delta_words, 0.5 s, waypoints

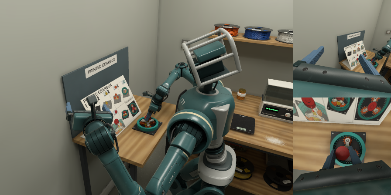R 26 751 1154, -39 92 6, 17 0 99, 41. L -193 381 636, -39 7 92, 90 24 36, 110. Base. Camera 1653, 1 47 88, 100 -3 0

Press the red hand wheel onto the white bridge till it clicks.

R down 5 away 15 cw 1 close 10 L down 1 B500500500
